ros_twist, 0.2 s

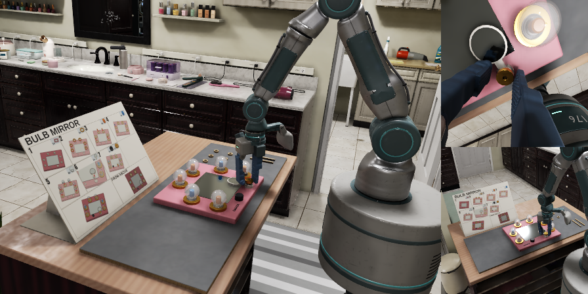R 378 177 62, -2 -6 -100, -37 -93 7, 36. Base. Camera -321 1061 609, 65 -67 -37, -70 -71 6

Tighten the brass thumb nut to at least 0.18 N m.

twist: {linear: {x: 0.029, y: -0.001, z: -0.002}, angular: {x: 0.01, y: 0.00, z: 1.91}}
gripper: {position: 0.036}
cmd_vel: {linear: {x: 0.000, y: 0.000}, angular: {z: 0.00}}
